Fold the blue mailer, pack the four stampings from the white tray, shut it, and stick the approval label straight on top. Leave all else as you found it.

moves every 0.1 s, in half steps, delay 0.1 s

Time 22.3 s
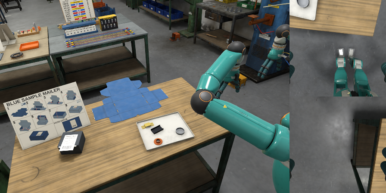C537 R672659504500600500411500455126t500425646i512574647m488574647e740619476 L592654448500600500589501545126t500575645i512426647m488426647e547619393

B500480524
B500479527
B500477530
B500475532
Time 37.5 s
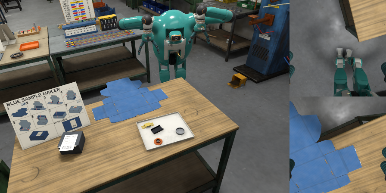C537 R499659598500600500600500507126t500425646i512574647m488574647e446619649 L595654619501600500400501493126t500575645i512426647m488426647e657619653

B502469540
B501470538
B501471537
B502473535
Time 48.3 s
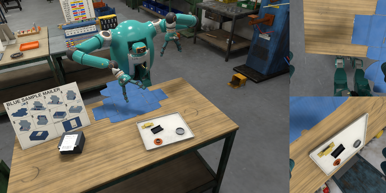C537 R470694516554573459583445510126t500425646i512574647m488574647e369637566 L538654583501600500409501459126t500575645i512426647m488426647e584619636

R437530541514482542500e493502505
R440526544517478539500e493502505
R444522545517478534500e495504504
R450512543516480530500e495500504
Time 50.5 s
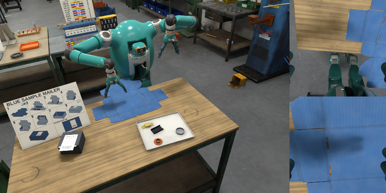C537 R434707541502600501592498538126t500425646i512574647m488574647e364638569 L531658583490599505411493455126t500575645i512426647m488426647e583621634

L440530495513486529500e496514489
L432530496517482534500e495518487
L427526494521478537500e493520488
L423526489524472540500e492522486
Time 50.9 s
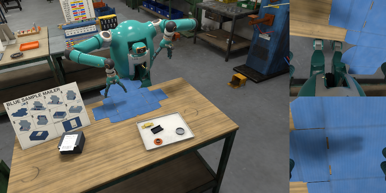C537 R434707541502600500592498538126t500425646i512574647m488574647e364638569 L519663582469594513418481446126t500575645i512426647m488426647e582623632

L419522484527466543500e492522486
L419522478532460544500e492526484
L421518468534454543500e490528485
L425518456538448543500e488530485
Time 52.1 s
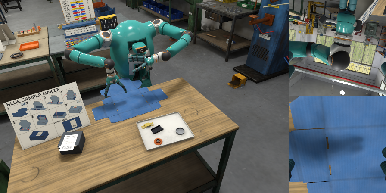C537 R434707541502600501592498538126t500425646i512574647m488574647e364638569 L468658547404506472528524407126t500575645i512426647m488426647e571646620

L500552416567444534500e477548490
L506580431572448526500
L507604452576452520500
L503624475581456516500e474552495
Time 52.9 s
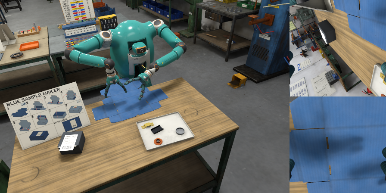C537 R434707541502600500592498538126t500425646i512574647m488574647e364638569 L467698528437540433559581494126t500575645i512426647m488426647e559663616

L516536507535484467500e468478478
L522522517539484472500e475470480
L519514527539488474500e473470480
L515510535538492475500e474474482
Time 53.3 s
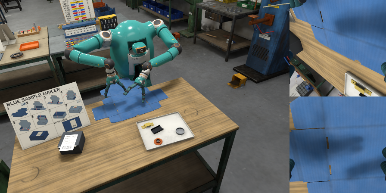C537 R434707541502600500592498538126t500425646i512574647m488574647e364638569 L469710530458570442578560517126t500575645i512426647m488426647e550661611

L516506541536494476500e475474484
L513502546534496478500e477476485
L512496547533498479500e478476487
L512494547531500480500e479478489
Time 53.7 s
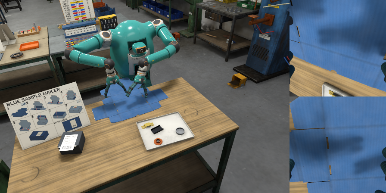C537 R434707541502600501592498538126t500425646i512574647m488574647e364638569 L472712539475589463586538534126t500575645i512426647m488426647e545655608

L509490546528502483500e479480491
L508488544526502484500e480484493
L509488539524502484500
L507488536521502488500
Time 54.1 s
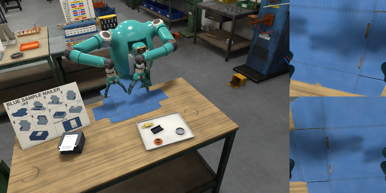C537 R434707541502600500592498538126t500425646i512574647m488574647e364638569 L475710550488598483590518540126t500575645i512426647m488426647e541651606

L505486530515502490500
L505488524514502491500
L503492518510504494500
L501496513507504495500
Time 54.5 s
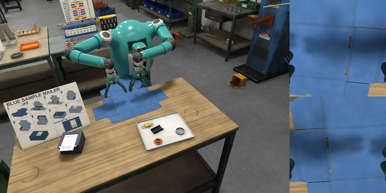C537 R434707541502600501592498538126t500425646i512574647m488574647e364638569 L477707558497600497592504539126t500575645i512426647m488426647e538648604

hold
L499500503
hold
L500500500
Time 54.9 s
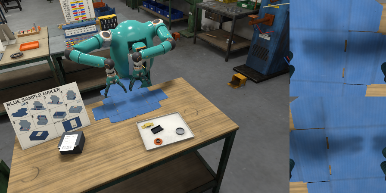C537 R434707541502600501592498538126t500425646i512574647m488574647e364638569 L477707559498600499592502538126t500575645i512426647m488426647e538648604

hold
R500506500t500506500i500494500m500494500 L499506498t500494500i500506500m500506500
R500526500t500512500i500488500m500488500 L498526501t500488500i500512500m500512500
R497544499 L498544501t500488500i500512500m500512500
R497550499t500510499i500489499m500489499 L497550499t500490500i500511500m500511500
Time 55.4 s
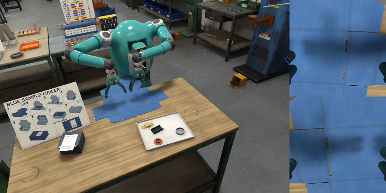C537 R434709541502600501592498538120t500431646i512568647m488568647e364639569 L477709559498600499592502538121t500570646i512432647m488432647e537649604

R499548498t500507500i500489500m500489500 L497548499t500493500i500511500m500511500
R499542498t500506500i500489500m500489500 L500544500500500500500t500495500i500511500m500511500
R497536499t500506500i500488500m500488500 L500538500t500495500i500511500m500511500
R498532501t500506500i500490500m500490500 L498530501t500494500i500510500m500510500
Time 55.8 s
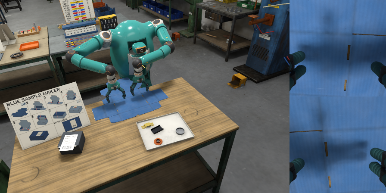C537 R434721541502600501592498538094t500442646i512553647m488553647e365645568 L476721559498600499592502538094t500558646i512447647m488447647e536656605

R500528500t500507500i500495500m500495500 L498526501t500493500i500504500m500504500
R499522498t500508500i500497500m500497500 L500524500t500492500i500504500m500504500
R499520498t500504500i500499500m500499500 L500520500t500494500i500500499m500500499
R500516500t500507500i500491499m500491499 L500516500t500494500i500509499m500509499
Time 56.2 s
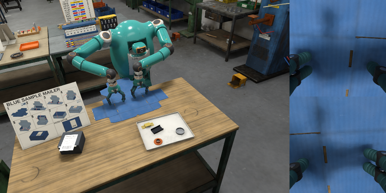C537 R433726541502600501592498538080t500449646i512546647m488546647e366647568 L476726559498600499592502538081t500551646i512454647m488454647e535658606

R500514500t500501500i500499500m500499500 L500514500t500499500i500501500m500501500
R500512500t500503500i500497500m500497500 L498512501t500497499
R500514500t500515499i500492500m500492500 L498514501t500489499i500507500m500507500
R498514501502498499500t500524497i500485498m500485498 Lt500480498i500514499m500514499
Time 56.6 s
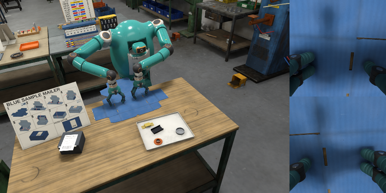C537 R433728541501600500593499538074t500451645i512542647m488542647e366649568 L476728559499600499592501538074t500548646i512458646m488457647e534659606

Rt500517499i500490499m500491499 Lt500487500i500508500m500509500
R500514500t500506500i500499500m500501500 Lt500493500i500504500m500503500
Rt500497501i500506501m500508501 Lt500500501i500497501m500496501
R508512503t500495501i500508501m500509501 L504512500501500502500t500503501i500494501m500494501
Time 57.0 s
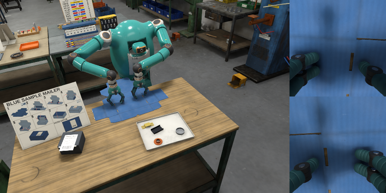C537 R433728541500600500592500539052t500463644i512533645m488532645e367649568 L476728559499600499592501538058t500540645i512465646m488465646e534660606

R523508508t500494501i500508501m500509501 L520508507t500504501m500493501
R537506512t500495501i500507501 L537506512i500494500
R544506515i500506501m500506501 L546506514t500507501m500496500
R550506517 L551506517500498500500i500498500
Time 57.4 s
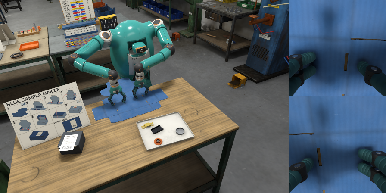C537 R437728542501600500592499538067t500454645i512538646m488538646e369650567 L479728560498600499593502538062t500538645i512459647m488458647e539660607

R557506521t500502500 L557506519t500507500
R562506521i500501497m500501497 L562506521t500506500i500498500m500498500
R567506524500498500500t500506500i500498496m500497496 L567506524t500504500i500498500
R572504526t500510500i500496496m500495496e558516478 L571504524t500503500e565494529
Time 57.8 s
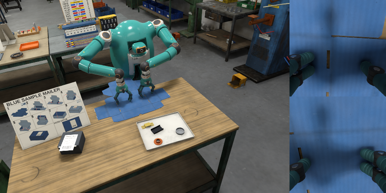C537 R448728545502600500592498539074t500450645i512541646m488541646e376654563 L490728564499600499592502539069t500544645i512457647m488457647e550660611

R574502525t500505501i500502500m500502500e560514479 L572504526502498499500t500503500e561492530
R571502524t500505501i500506504m500506504e560516483 L569504525t500501500e558496534
R570502527502498499500t500504500 L568504525e555496537
R572504526t500506500 L568504525t500499500e553494538
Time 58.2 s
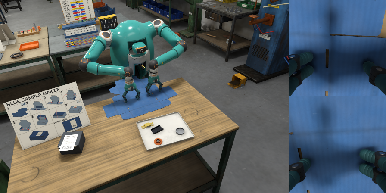C537 R463729550501600500592500539073t500451645i512541644m488541644e389657559 L506728570498600499592502539074t500547645i512455646m488455647e564659617

R569506525t500508500 L565504524
R562506523 L560504522502498499500
R553506520t500509500 L552504519
R547506516t500509500 L544504515m500502500
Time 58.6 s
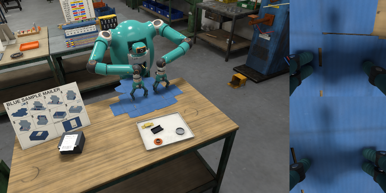C537 R477728555501600500592499540076t500452645i512545647m488544647e402660557 L519728575498600499592502540073t500545645i512455647m488454647e574658625

R542508514t500506500 L542504514
R537508514t500504500 L537504514t500500501m500503500
R523508508m500502500 L523504508
R508508505502498499500 Li500501500
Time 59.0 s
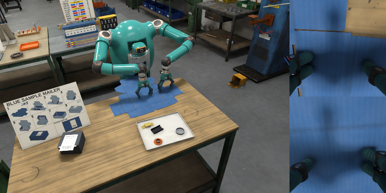C537 R486728558501600500592499540070t500456645i512544647m488543647e411661556 L528728578498600499592502540073t500545645i512455647m488455647e580657631

Rt500503500m500503500
Rt500502500i500502500 Lt500503500m500499500
R505508502 L506506500t500503500m500499500
R515508505m500502500 L514506503t500504500
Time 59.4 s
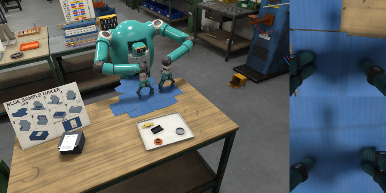C537 R487728559501600501591499541071t500456645i512544647m488544647e412662556 L529728578499600500592501540070t500543646i512456647m488456647e581656631

R523508508 L524506506
R527508509 L529504508t500504500
R532508511t500502501 L533504509
R537506512i500502500 L538504509m500501500
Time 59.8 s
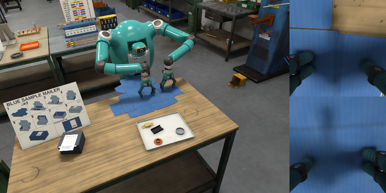C537 R491728560501600501591499541072t500455645i512544646m488544646e416662557 L533728579499600500592501540073t500545646i512455646m488455646e583656634

R540508515t500503501 L541504512501500502500
R542508514i500501500 L541504512
R542508514501502497500t500505500m500500501 L541504512500500500500
R542508514t500506500m500499500 L541504512t500499500
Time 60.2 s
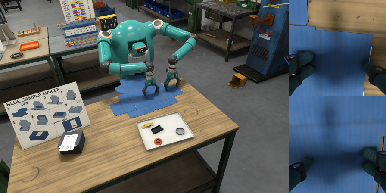C537 R499728562500600500591500541075t500453646i512545646m488545646e424663558 L541728582498600500592502540075t500547646i512455646m488455646e587655640

R539508513 L540504510
R535508512t500506500i500499500 L536504510t500498500
R532508511t500506500 L531504508e510488515
R530508510 L529504508i500503500
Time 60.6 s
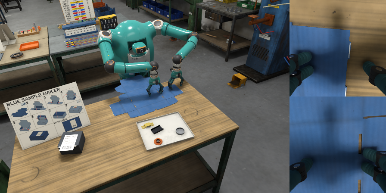C537 R507728565500600500592499540074t500453646i512545646m488543646e432663560 L549729584498600499592502540075t500546646i512454646m488455646e591654645

R524508508t500506500 L526502505
R515508505m500502500 L514502503i500504501
Rt500506500 Lm500503501
Rm500502501 L502504499
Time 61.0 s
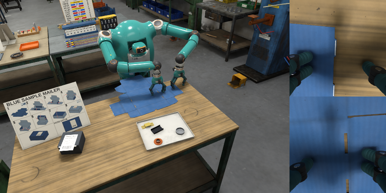C537 R511728566500600500592499540072t500454646i512543646m488543646e436663561 L553729585498600499592502540074t500546646i512455646m488454646e592652648

Rt500506500i500501501 Lm500501500
R503500501t500507494i500494492m500494492 L502502499t500496495i500506493m500506493
R503480501t500510490i500488484m500488484 L502492499t500491491i500512485m500512485
R489458498t500510485i500489485m500488485 L502480499t500488485i500512485m500512485
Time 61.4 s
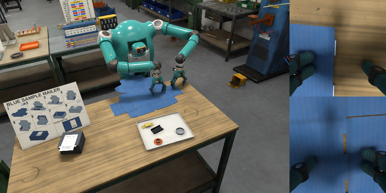C537 R511728567501600501592499540063t500460643i512540643m488540644e436663561 L554729585498600500592502540067t500543644i512460644m488460644e592652648

R449454496500500496500t500508488i500490490m500490490e445472478 L500468500t500489488i500510490m500510490
R411468496502500495500t500506493i500490497m500490497 L493468505500500500500t500492492i500509496m500510496
R386484494504500494500 L482470515500500504500i500508499
R375498492506500493500t500503500i500495500 L473476530498500507500t500497499i500506499
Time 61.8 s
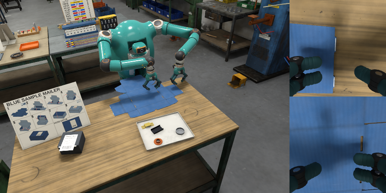C537 R498719565505600501592495540039t500471630i512527631m488527631e424659557 L553722586498600499592502540040t500530630i512473631m488473631e593649648

R373502493506500493500t500505500i500497500 L464486541497500510500t500496500
R373500493504498494500t500503499i500495498m500495498 L458496548495500510500t500501502
R375500492504500494500t500501500i500499500m500499500 L457500549495500510500t500497498i500504498m500505498
R390502493504500494500t500502499i500498499m500497499 L461500543495500510500t500496500i500501500m500501500
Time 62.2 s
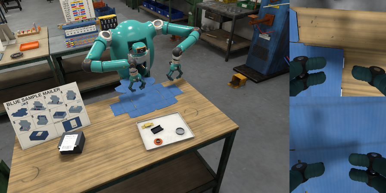C537 R470719564510599504591489540030t500474629i512521630m488521630e393657558 L545719595491600496591510540034t500528630i512477631m488477631e596648654

R438502496t500508497i500495498m500495498 L477502524t500494498i500503499m500504499
Rt500502500i500502500m500501500 Lt500498501i500498501m500498501
R502502499 Lt500499500
Ri500504502 Li500498501
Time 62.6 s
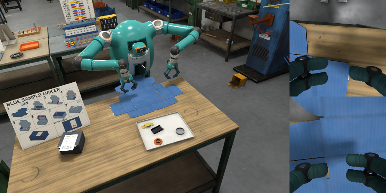C537 R458719563513599505591486540024t500478628i512519629m488519629e376654563 L540719600488599494591514540027t500523629i512479630m488479630e597648658

Rt500499501i500502501 Lm500499500
hold
L501502502 B500497500
B499491500
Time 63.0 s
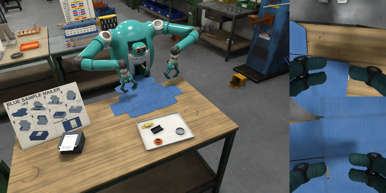C537 R458719563512599505591487540029t500476629i512522630m488522630e377654563 L540719600487599494591514540029t500523629i512477631m488478631e597648658

B497483501
B496476501
B496471501
L497500499 B496469501
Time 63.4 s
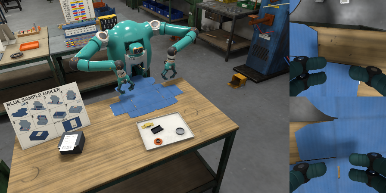C537 R451719561512599505591487540029t500476629i512522630m488522630e370654561 L532719598487599494591514540029t500523629i512477631m488478631e591648657

B496471501
B497475501
R501500502 B498480501
B498488501
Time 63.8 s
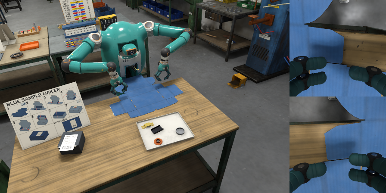C537 R439719557512599506590486541029t500476629i512522630m488522630e358654557 L520719594488599494591514540029t500523629i512477631m488478631e578648653

hold
hold
hold
hold
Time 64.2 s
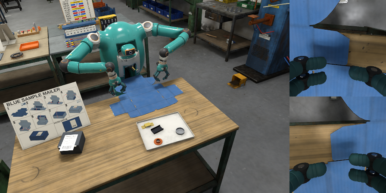C537 R437719557512599506590487541029t500476629i512522630m488522630e355654556 L519719594487599494590514540029t500523629i512477631m488478631e575648652

hold
hold
hold
R503506501 L501506502
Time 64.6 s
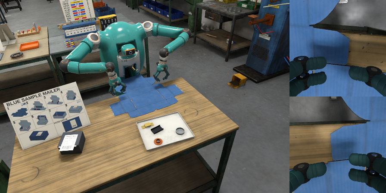C537 R437719557512599506590487541029t500476629i512522630m488522630e356654556 L519719594487599494590514540029t500523629i512477631m488478631e575648652

R503538503 L501538502
R507570506 L501570504
R508566505 L501566502
R505544502 L499544498
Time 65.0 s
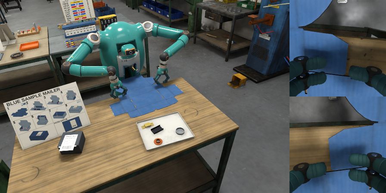C537 R438730558512599506590487541029t500476629i512522630m488522630e357661557 L519730594487599495590514540029t500523629i512477631m488478631e574654652

R502522499 L499522498
L498508501
Lt500501501
Rt500499501
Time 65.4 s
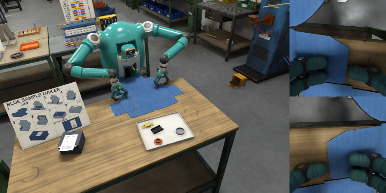C537 R439733558512599506590487541028t500477628i512522630m488522630e358662557 L519733594488599494591514540028t500523628i512477631m488478631e574656652

R501502502 L498502501
R505500502t500499502 L495500498
R510498505 L490498495t500502502
R514500508t500499502 L484498493
R516500509 L484498493t500501502
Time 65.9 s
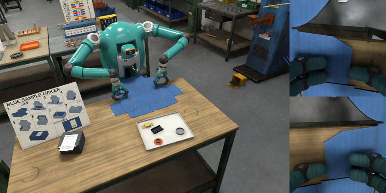C537 R440732558512599505590487541029t500476629i512522630m488522630e359662557 L518733594488599495590513540029t500524629i512477631m488478631e574656651

R514498508 L487498494
R511494506501500497500 L490494495
R508486505t500505499 L490486497t500495500
R508476505 L490476495t500493498
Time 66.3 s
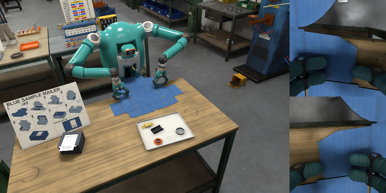C537 R441731559512599505591487540035t500471632i512522630m488522630e360662556 L516731593488599495590513541035t500530633i512477631m488478631e573656650

R513464506501500497500t500508497 L487464494497500503500t500491497
R521458509t500509496 L480458493t500490496
R531454514502500495500t500511496 L469456486t500489495
R542456520t500512495 L456456480500502504500t500487495
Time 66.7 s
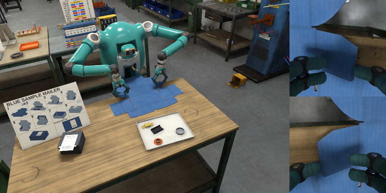C537 R443723560512599505591487540036t500469632i512522630m488522630e361660555 L515724592488599494590513541036t500530632i512477631m488478631e573653649

R555464526t500514495 L444464477t500486494
R563478530t500513496 L436478473498500505500t500486496
R563500530503500497500t500508499 L437500470498500505500t500492499
R559512526503500492500t500502502 L441510474498500507500t500498501e473516457
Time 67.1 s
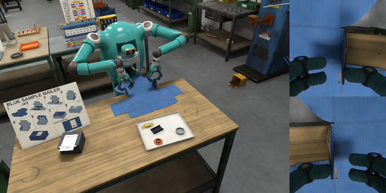C537 R454716564514599506590485540021t500484624i512522630m488522630e370658552 L503716587486599493590516540021t500516624i512477631m488478631e570652641

R550522524508500482500t500498504 L448522477492500518500t500503503
R541530518514500469500t500495505 L459530482486500531500t500506505
R531534514514500465500t500494505 L470536488483500534500t500507505
R521534509513500467500t500494504 L479536491484500530500t500507505
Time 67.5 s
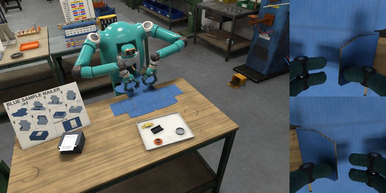C537 R465721569530594514586467538022t500483627i512523630m488522630e374666553 L492721582470594487586533539023t500517627i512477631m488478631e567658637

R513532506510500477500t500494503 L487534494490500523500t500506503
R507528502505500485500t500495502 L494528496493500516500t500505502
R503518501502500493500t500495501 L499516498t500504501
hold
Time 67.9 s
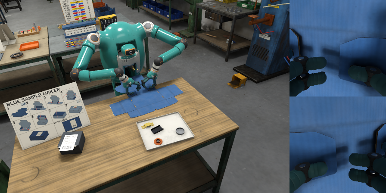C537 R468727571544588519580452536028t500478630i512523630m488522630e368673557 L490727581456588480580548536028t500523630i512477631m488478631e568666645

Lt500504501
hold
R496502495501500502500t500496501 L506502500501500497500t500504501
R481478473492500523500 L535478495511500479500
R468452444483500541500 L563452486519500461500
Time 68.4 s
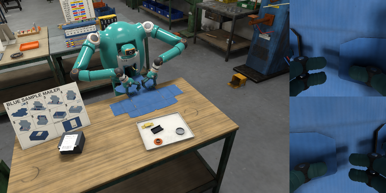C537 R468727570543588519580453536028t500477630i512523630m488522630e368673557 L490727581457588480581547536029t500524630i512477631m488478631e568666645

R480454415483500539500 L576452458517500461500t500501500
R497476398488500530500t500502499 L576476435515500471500t500498499
R501496390492500518500 L581496426508500482500
R495506386495500508500 L586506428503500492500
